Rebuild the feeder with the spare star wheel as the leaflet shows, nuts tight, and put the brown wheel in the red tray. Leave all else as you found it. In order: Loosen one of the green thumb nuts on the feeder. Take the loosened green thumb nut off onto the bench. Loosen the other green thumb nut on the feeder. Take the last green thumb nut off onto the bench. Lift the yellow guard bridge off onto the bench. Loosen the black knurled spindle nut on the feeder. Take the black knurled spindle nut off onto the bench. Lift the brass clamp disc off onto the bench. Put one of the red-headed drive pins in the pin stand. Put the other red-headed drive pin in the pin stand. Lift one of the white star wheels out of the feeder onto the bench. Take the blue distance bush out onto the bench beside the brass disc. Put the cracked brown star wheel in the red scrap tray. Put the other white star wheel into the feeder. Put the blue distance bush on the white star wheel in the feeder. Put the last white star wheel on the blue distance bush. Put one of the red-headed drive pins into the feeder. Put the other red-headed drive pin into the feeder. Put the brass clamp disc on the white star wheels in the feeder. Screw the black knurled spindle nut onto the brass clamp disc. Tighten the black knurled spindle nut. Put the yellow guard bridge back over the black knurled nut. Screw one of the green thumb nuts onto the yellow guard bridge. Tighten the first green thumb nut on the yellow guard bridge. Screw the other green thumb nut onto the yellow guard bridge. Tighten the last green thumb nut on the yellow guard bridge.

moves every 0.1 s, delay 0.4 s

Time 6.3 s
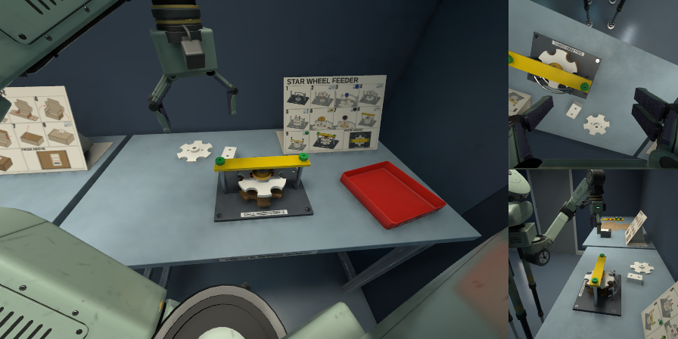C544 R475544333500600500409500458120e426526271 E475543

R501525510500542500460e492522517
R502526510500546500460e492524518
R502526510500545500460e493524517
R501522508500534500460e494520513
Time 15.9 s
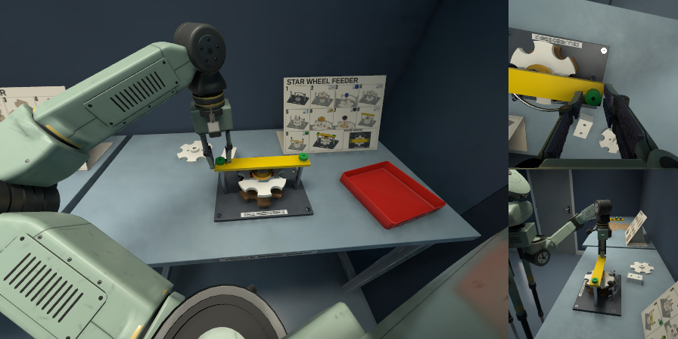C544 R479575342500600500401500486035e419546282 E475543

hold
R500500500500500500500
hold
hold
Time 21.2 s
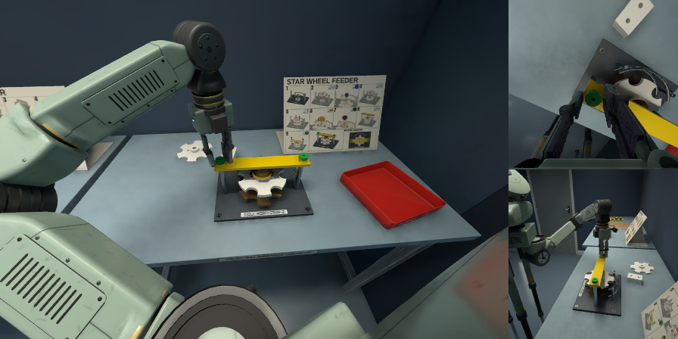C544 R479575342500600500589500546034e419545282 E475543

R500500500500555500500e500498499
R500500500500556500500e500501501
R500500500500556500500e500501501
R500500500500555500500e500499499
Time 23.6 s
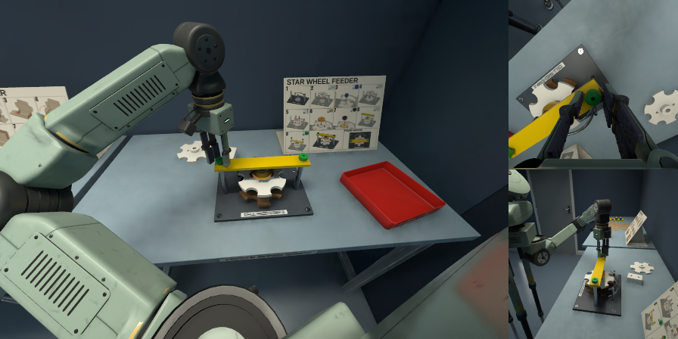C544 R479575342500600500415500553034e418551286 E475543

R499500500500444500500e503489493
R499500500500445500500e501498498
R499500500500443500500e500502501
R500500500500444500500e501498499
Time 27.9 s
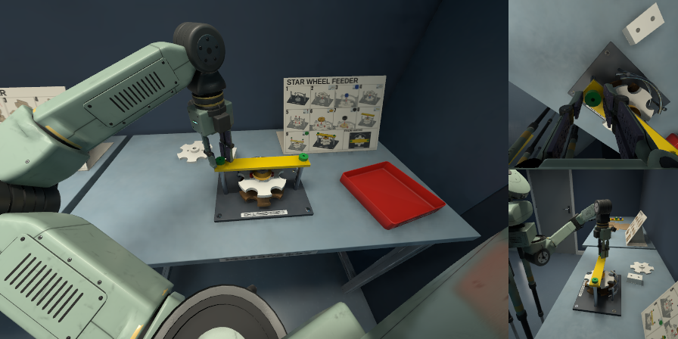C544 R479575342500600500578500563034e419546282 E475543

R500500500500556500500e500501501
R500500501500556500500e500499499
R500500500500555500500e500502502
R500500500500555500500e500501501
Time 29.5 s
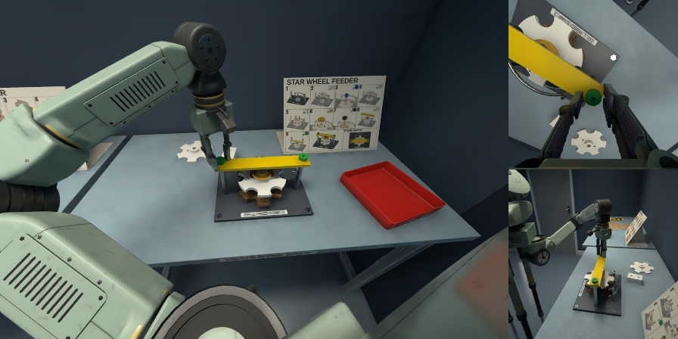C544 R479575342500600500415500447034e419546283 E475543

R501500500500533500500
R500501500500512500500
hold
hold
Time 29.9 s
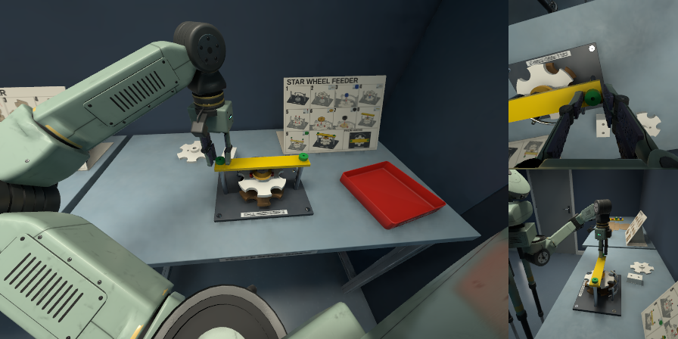C544 R479575342500600500403500526034e419547283 E475543

R500500500500477500466e502486491
R500500500500454500500
R500499500500444500500
R500499500500445500500e506471481
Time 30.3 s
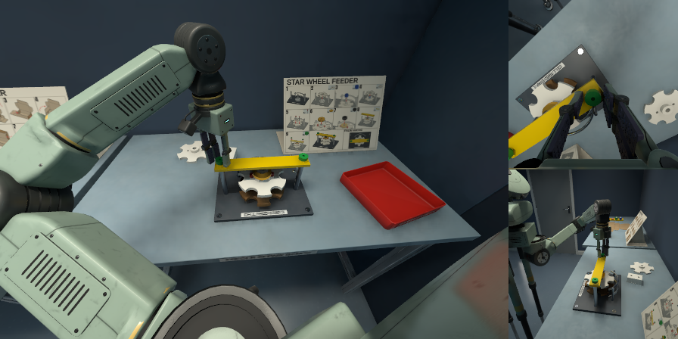C544 R479575342500600500415500553034e419551286 E475543

R499499501500445500500e505479486
R499499501500443500500e503489493
R499499501500443500500e501497498
R499499500501444501500e500501501
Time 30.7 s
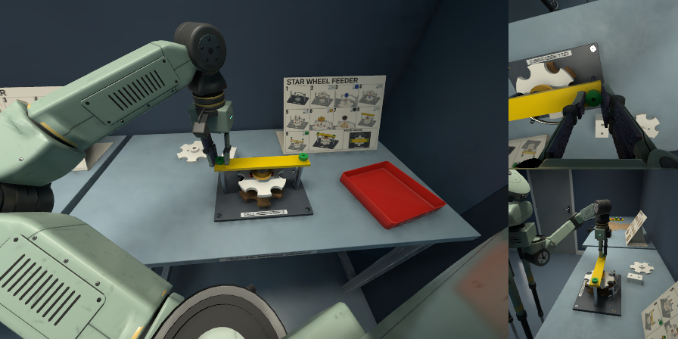C544 R479575342500600500400500503026e420543281 E475543

R499499500501444501500e499503502
R499499500500445500500e501497498
R500499500500444500500e501497498
R500499500500444501500e501499500
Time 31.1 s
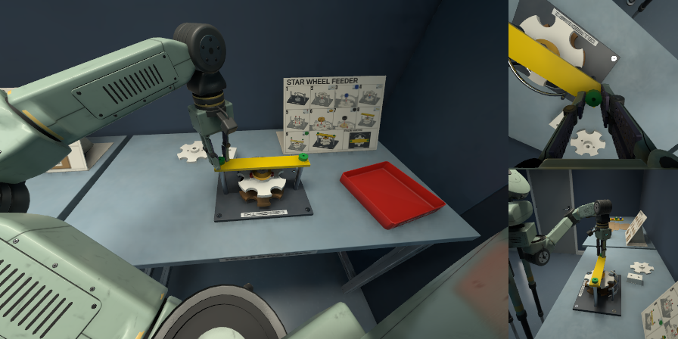C544 R479575342500600499429500430025e421537277 E475543

R500499500500444500500e500500500
R500499500500444500500e501499500
R500499500500444501500e500501502
R500499500500444500500e499503503
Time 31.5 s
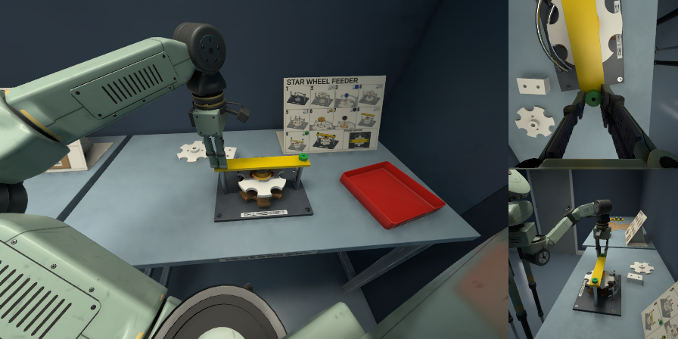C544 R479575342500600500503500400024e421537277 E475543

R500499500500444500500e501497499
R500499500500444501500e502496498
R500499500500445500500e501499500
R500499500500444500500e501499500
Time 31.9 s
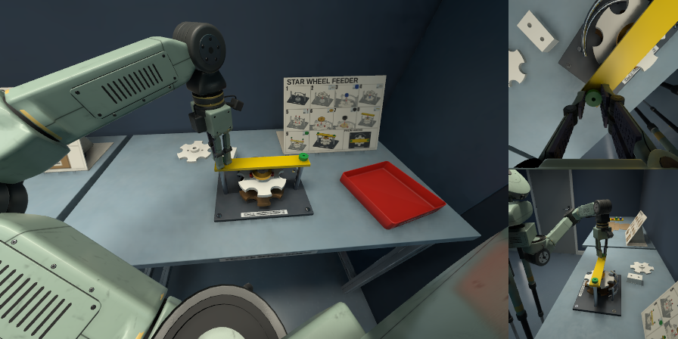C544 R479575342500600500575500433024e421537277 E475543

R500499500500443500500e501498500
R500499501500444500500e500501502
R500499501500445500500e500502503
R500499501500444500500e501500502
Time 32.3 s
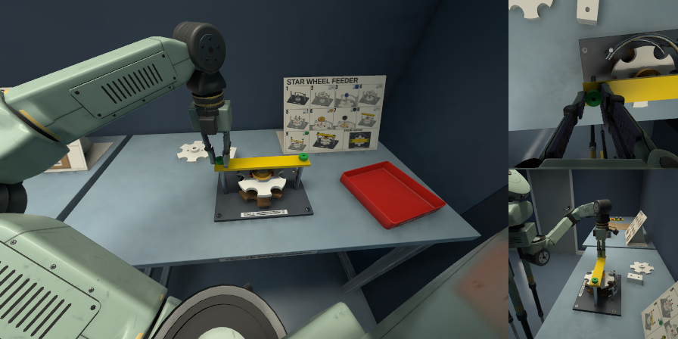C544 R479575342500600500600500508024e421537276 E475543

R500499501500443500500e501499501
R500499501500444500500e501498500
R500499501500444500500e503493497
R500499501500449500500
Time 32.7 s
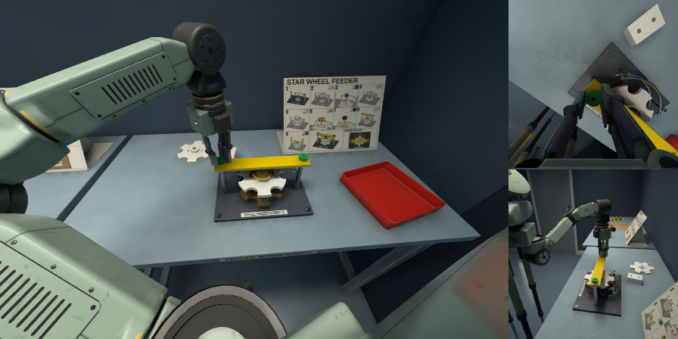C544 R479575342500600500562500578024e421537277 E475543

R500499501500467500500
R500499501500487500500
hold
R500499501500500500500
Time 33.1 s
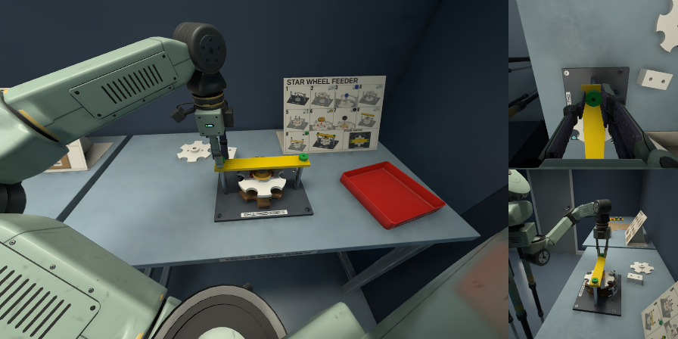C544 R479575342500600500485500599024e421536276 E475543

R500500500
hold
hold
hold
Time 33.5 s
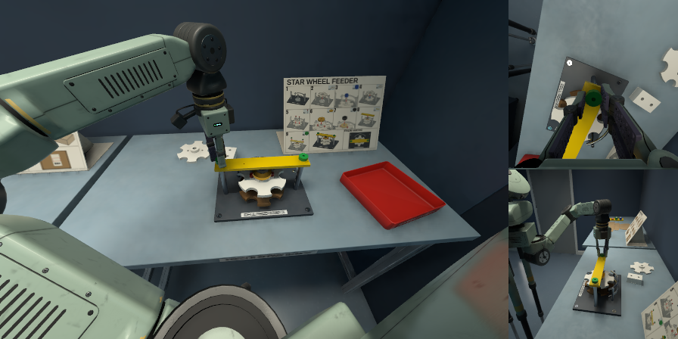C544 R479575342500600500456500590024e423532273 E475543

R500499501500523500510
R500499501500546500500
R500499501500555500500e491529520
R500499500500556500500
R500500500500555500500
R500500500500555500500e498513509
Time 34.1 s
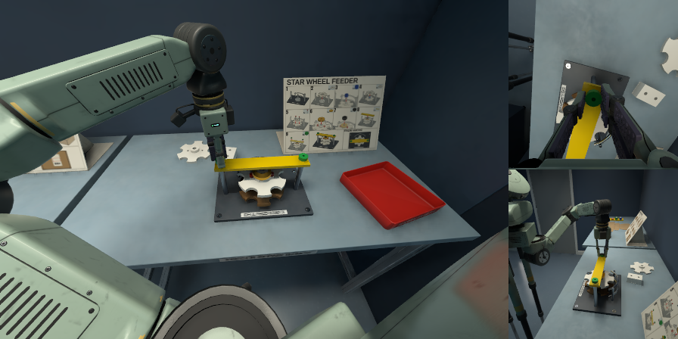C544 R479575342500600500477500597026e422533274 E475543

R500500500500555500500e500499500
R500500500500556500500e501499501
R500500500500555501500e500502502
R500501500500555500500e501498499
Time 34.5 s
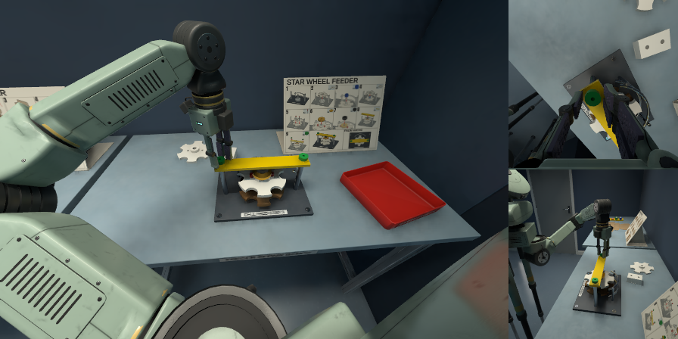C544 R479575342500600500555500584034e419545282 E475543

R500500500500556500500e501495497
R500500499500555500500e500501501
R500500500500556500500e500501501
R500500500500556500500e500499499
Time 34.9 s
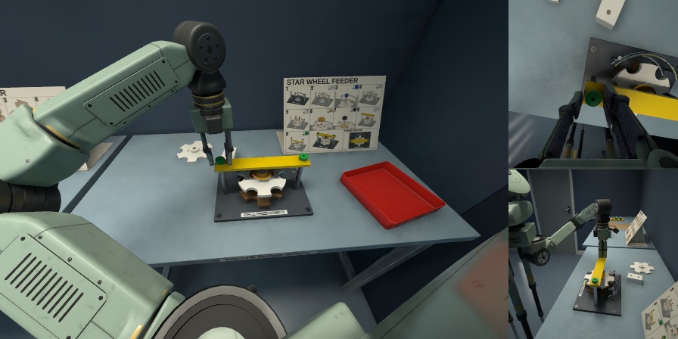C544 R479575342500600500599500517034e419546283 E475543

R500500500500555500500e500501501
R500500500500556500500e500501501
R500500500500556500500e500499499
R500500500500555500500e500499499
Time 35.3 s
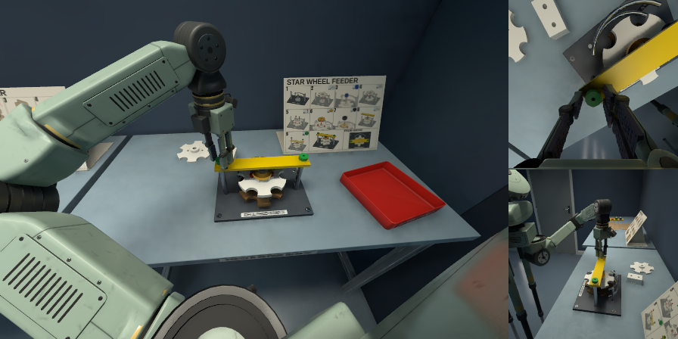C544 R479575342500600500580500440034e419546282 E475543

R500500500500555500500e500500500
R500500500500555500500e500499499
R500500500500556500500e500500500
R500500500500555500500e500500500
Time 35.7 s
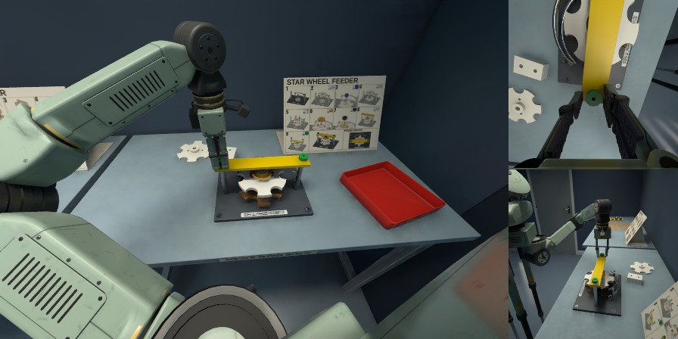C544 R479575342500600500511500401034e419546282 E475543

R500500500500556500500e500500500
R500500500500555500500e500500500
R500500500500556500500e500500500
R500500500500556500500e500500500
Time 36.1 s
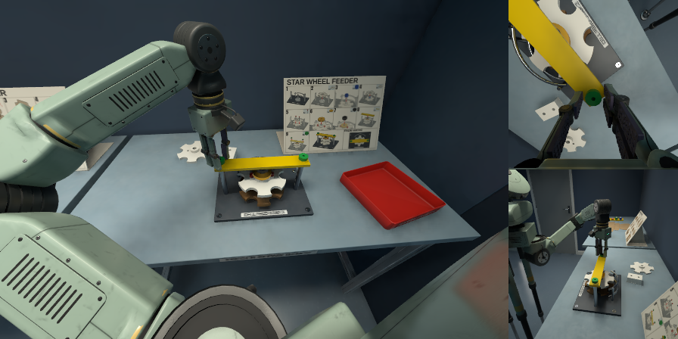C544 R479575342500600500435500424034e419546282 E475543

R500500500500555500500e500505504
R500500500500551500500
R500500500500533500500
hold
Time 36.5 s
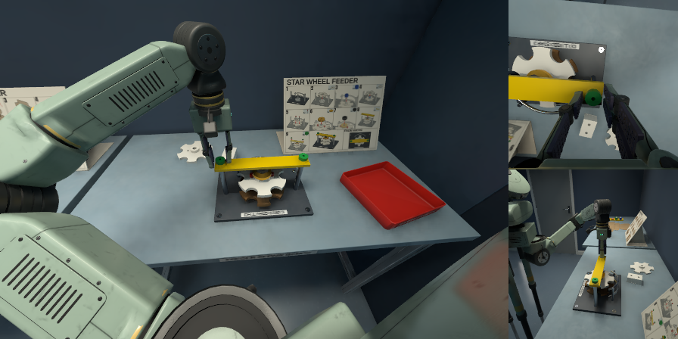C544 R479575342500600500400500495034e419546282 E475543

hold
R500500500
R500500501500500501465
hold
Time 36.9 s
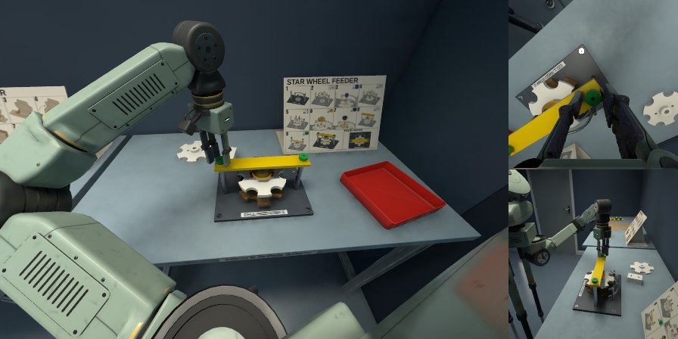C544 R479575342501600500415500552034e419550285 E475543

R500500500500500500500
hold
hold
hold
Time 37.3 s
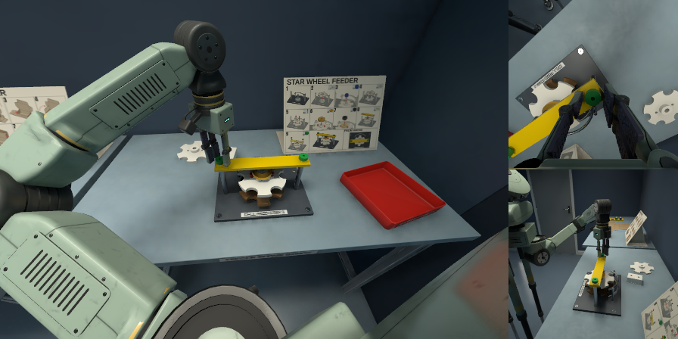C544 R479575342500600500415500553033e419550286 E475543

hold
hold
R499500500500496500500
R499500500500477500500e501487491
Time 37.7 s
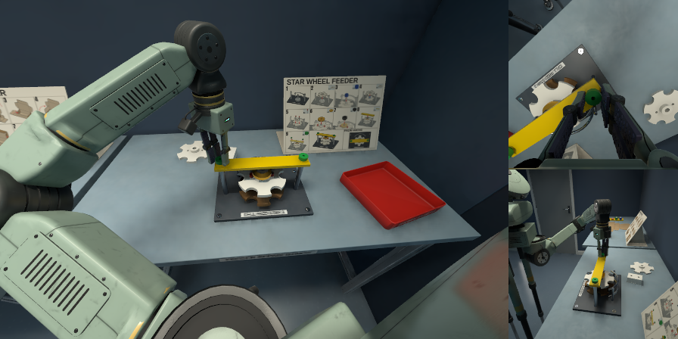C544 R479575342500600500415500553025e419550286 E475543

R499500500500456500500
R499500500500446500500
R500500500500443500500e507470480
R500500500500443500500e506478485
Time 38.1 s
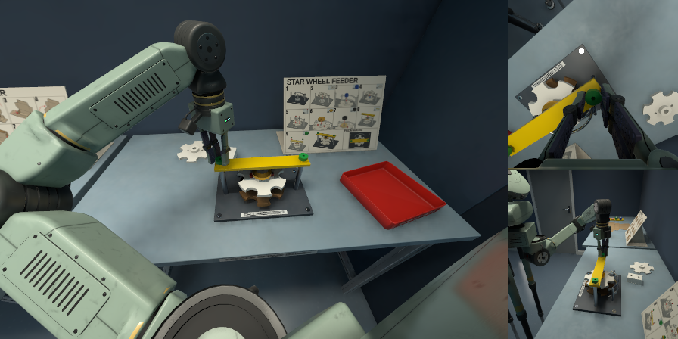C544 R479575342500600500412500547025e419550285 E475543

R500499500500442500500e503488492
R500499500500443500500e501496498
R500499500500445500500e500501501
R500499500500443500500e499503502
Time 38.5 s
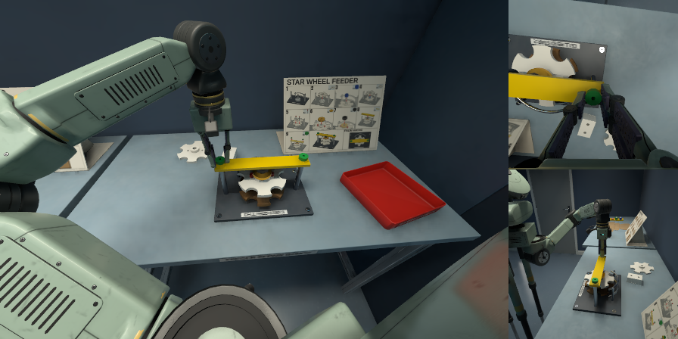C544 R479575342500600500404500473025e421540279 E475543

R500499500500443500500e500500500
R501499500500444500500e500499499
R501499500500444500500e500501501
R501499500500444500500e499502502
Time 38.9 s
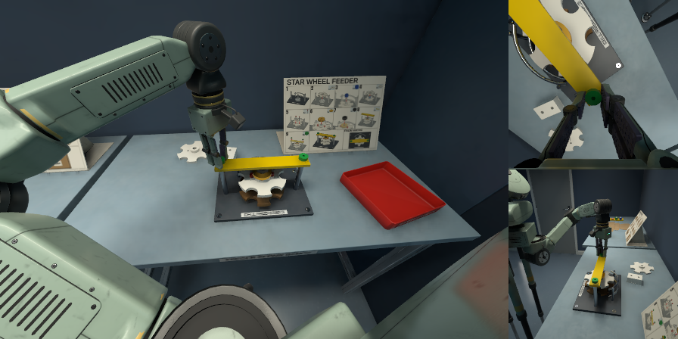C544 R479575342500600500456500410025e421537277 E475543

R501498501500443500500e500500501
R501498501500444500500e501498500
R500498501500444500500e502497499
R500498501501443500500e502496498
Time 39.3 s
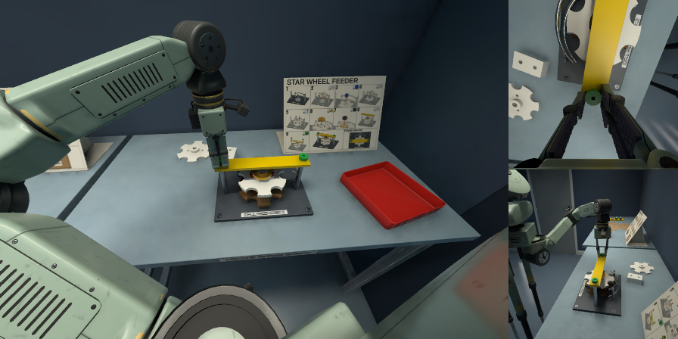C544 R479575342500600500536500407025e421537277 E475543

R500498501501443500500e501498499
R500498501501443500500e500500501
R500498501500443501500e500501502
R500498501500443501500e501499501
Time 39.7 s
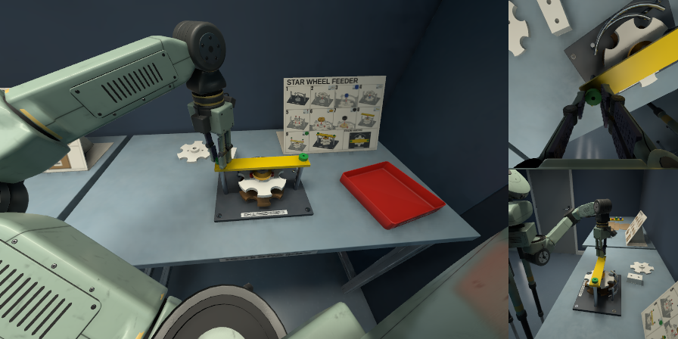C544 R479575342500600499593500463025e421537277 E475543

R500498501500444501500e502498500
R500499501501443500500e500501501
R500500501500447500500e499501500
R500500500500467500500
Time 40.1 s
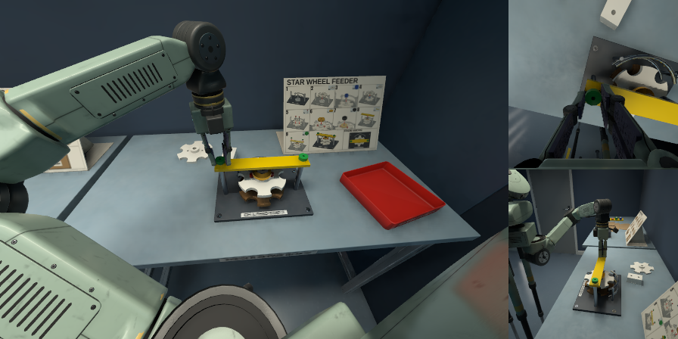C544 R479574342500600499590500543025e421537277 E475543

R500500500500488500500e500500500
hold
hold
R498493499500503500500
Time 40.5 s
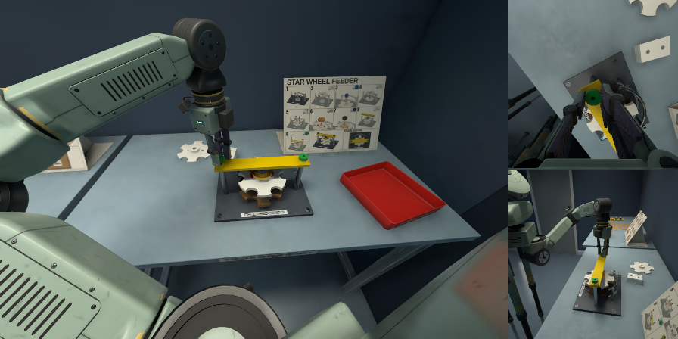C544 R479574342500600500534500594025e421537277 E475543

R495486497500507501500
R485487493500515501500
R474496489499524500500
R462509485499534499500e479530482
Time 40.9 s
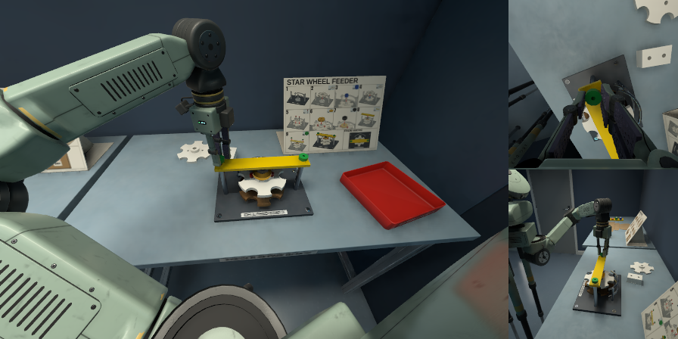C544 R479574342500600500530500595025e421537277 E475543

R456521482500540500500e480523466
R456532481500544501500e482518457
R459538482500546501500e487512455
R460542483499547500500e490513457
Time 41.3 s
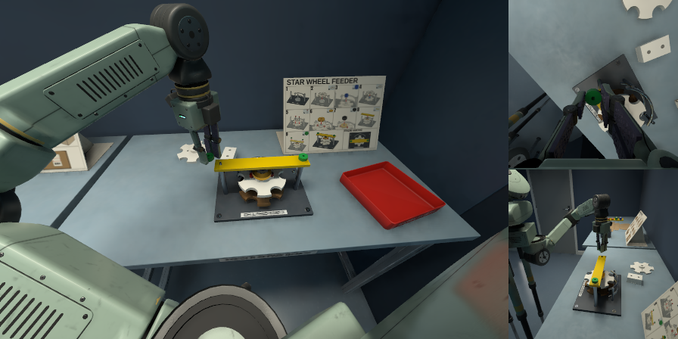C544 R471570339500600500555500583025e419540274 E475543

R461542483499546500500e492516460
R463544484500546500500e494518463
R467544486500543500500e494522469
R480538491500532500500e497514479
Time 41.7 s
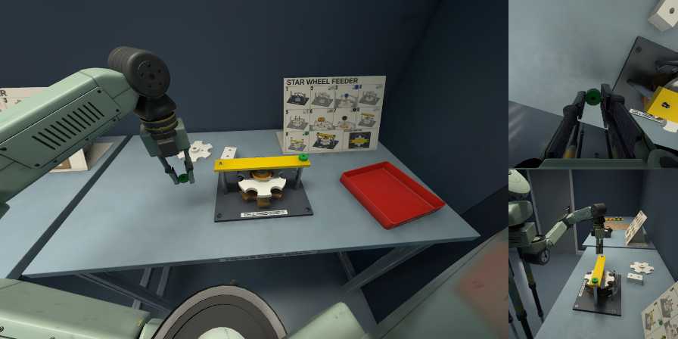C544 R453584331500600500594500534025e411549258 E475543

R490532496500520500500e499506487
R497521499500509501500
R499512500
hold
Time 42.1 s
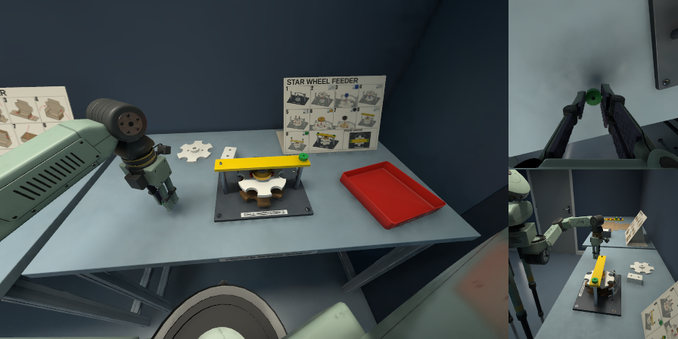C544 R438603325500600499596499471025e408557243 E475543

R500501500
hold
hold
R500500500500500500512
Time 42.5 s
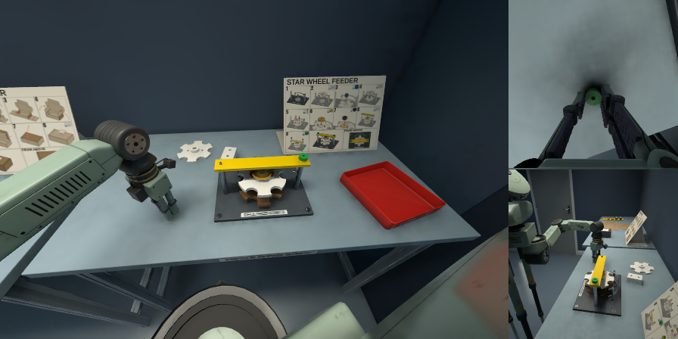C544 R437611324500600499591500460025e408559240 E475543

hold
hold
hold
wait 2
R500495500
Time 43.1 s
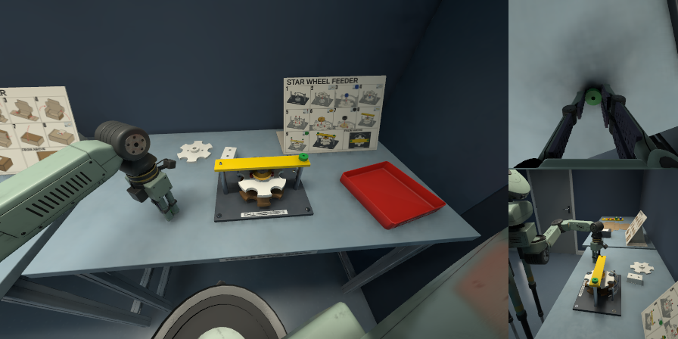C544 R437611324500600499592500460030e407559240 E475543

R501485500501501500500
R505473501501511500500
R514463503500529500500
R525457506499544500500e504482521
R536454508499553500500e507475527
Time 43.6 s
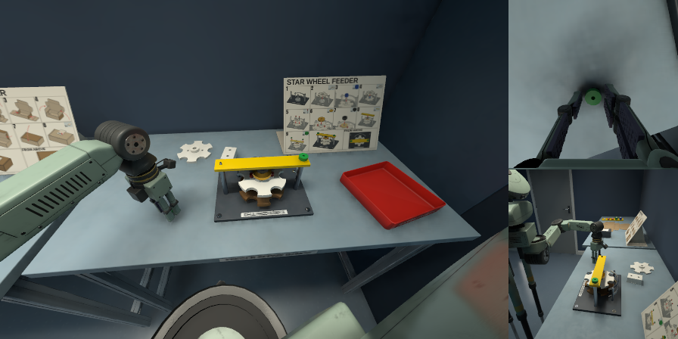C544 R437610324500600499592500460037e408559240 E475543

R542455509500556500500e507481535
R545454510500558500500
R545459511499557500500e511483542
R546466511499553499500e515480540
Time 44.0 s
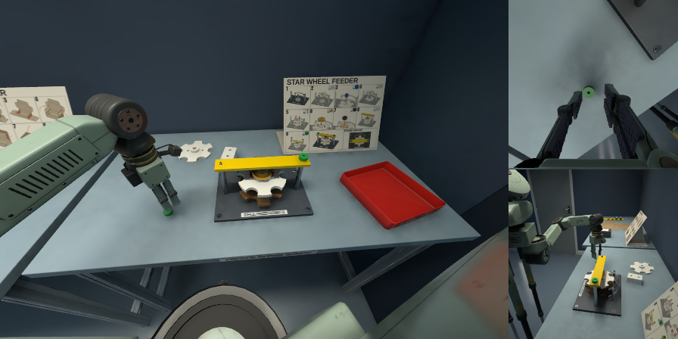C544 R442596325500600500570500429037e409554244 E475543

R553475511499554499500e515489548
R559486513500556500500e517501559
R562494515500558500500e522503562
R562496514499557500500e528493552
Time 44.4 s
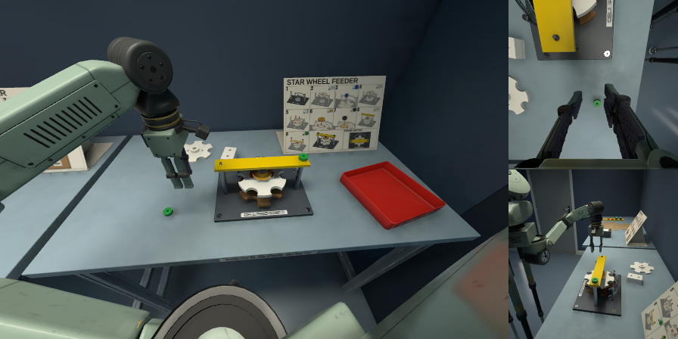C544 R460577329499600500496500400037e412546259 E475543

R563496513500557499500e534494552
R564496513500557499500e538503556
R564496515500558499500e544508558
R563496515500557499500e547497545
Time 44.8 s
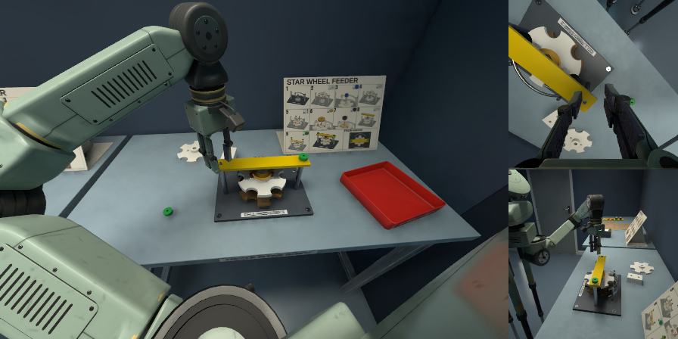C544 R484569335499600500424499435037e420544282 E475543

R561497513500556499500e549496538
R556499512501552500500e548503535
R544508510501543499500e538512530
R527521507501529499500
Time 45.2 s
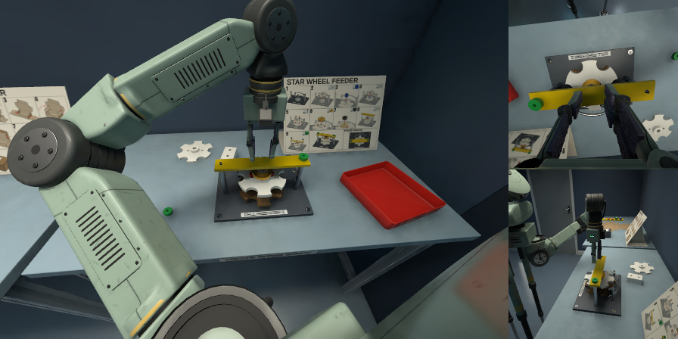C544 R511567340499600500401499513037e437543305 E475543

R512525503500516499500
R504519501
R501511500
hold
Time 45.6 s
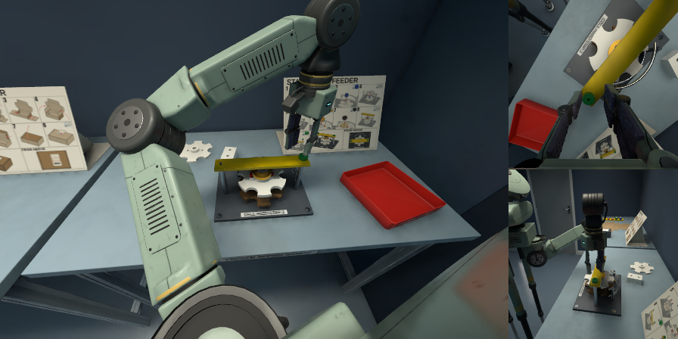C544 R534568345499600499437500578037e456544321 E475543

hold
hold
R500500500500500500463
hold
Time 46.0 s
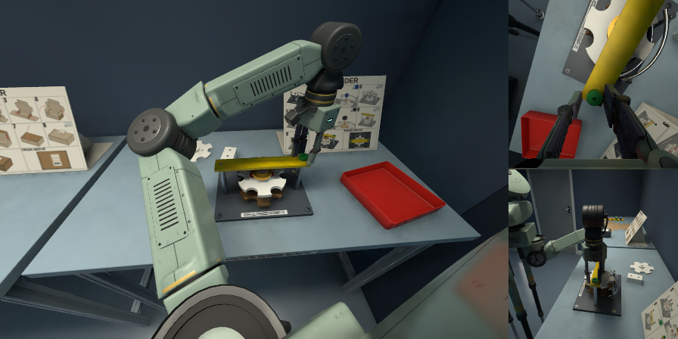C544 R538576346500600499449500586037e458549324 E475543

hold
hold
R500500500
hold
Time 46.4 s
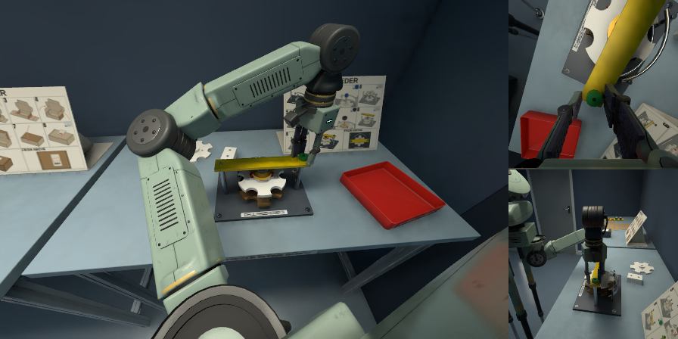C544 R538576346500600500449500586036e458549324 E475543

hold
hold
R500500499500497500500
R500500500500478500500
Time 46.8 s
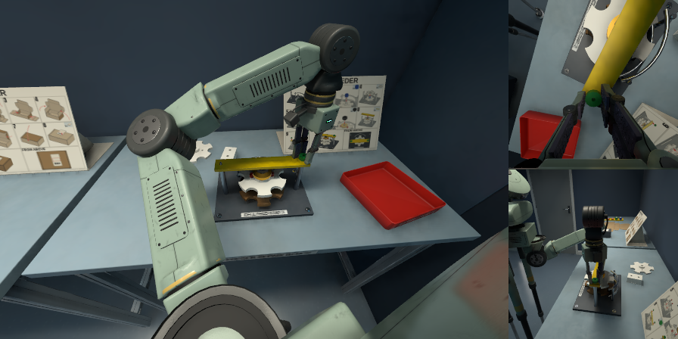C544 R538576346500600500448500586025e458549324 E475543

R500500500500457500500
R500500500501446500500
R500500500500444500500e496475485
R500500500500444500500
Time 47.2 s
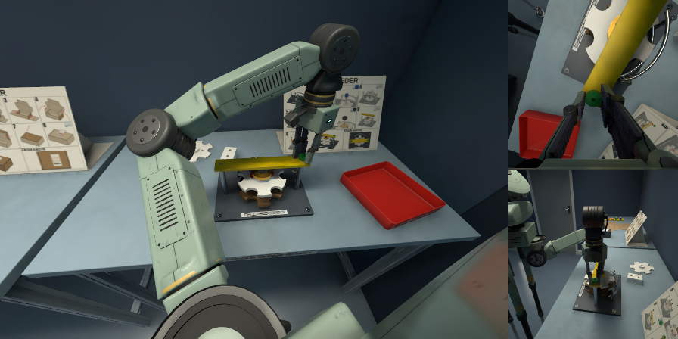C544 R538576346500600500444500583024e457549324 E475543

R500500500500445500500e499487492
R499500500500445501500e500500500
R499500500500444501500e500500500
R499500499500444501500e500501501
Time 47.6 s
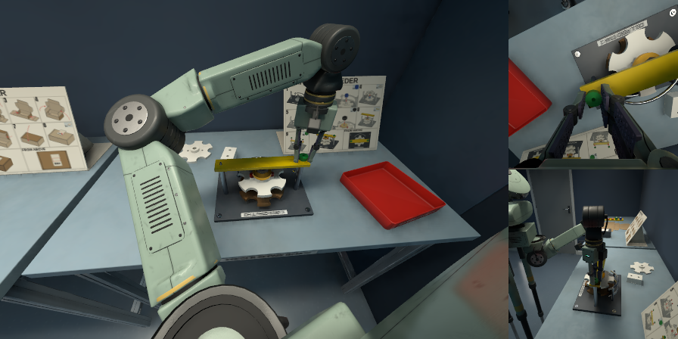C544 R538576346500600500402500520024e456541319 E475543

R499500499500444501500e500499499
R499500499500444500500e500499499
R499500499500444500500e500500500
R499500499500444500500e500498499
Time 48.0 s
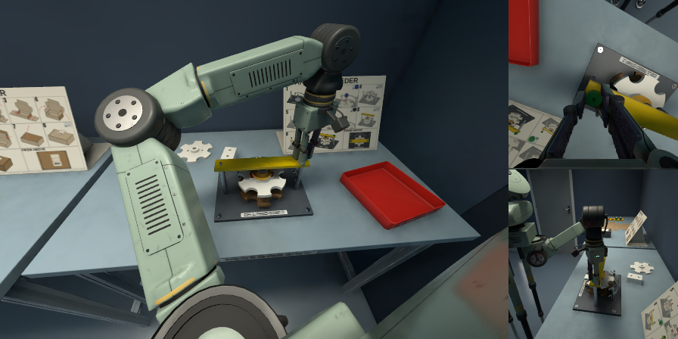C544 R538576346500600500418500443024e455538317 E475543

R499500499500444500500e500500500
R499500498500443500500e500499499
R499500498500444500500e500500500
R499500498500445500500e500500500
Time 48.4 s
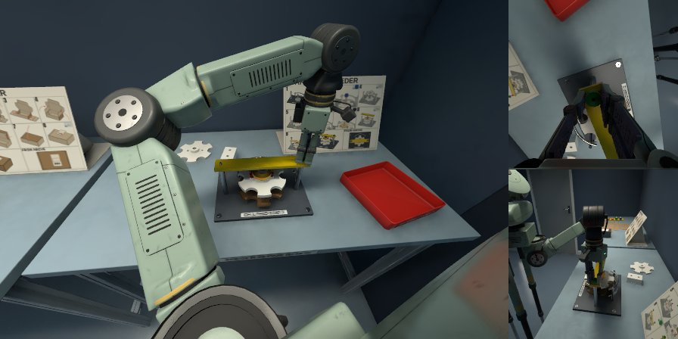C544 R538576347500600500485500401024e456538317 E475543

R499500498500444500500e500501501
R500499498500445500500e500502501
R500499498500444500500e500502501
R500499498500445500500e500498499
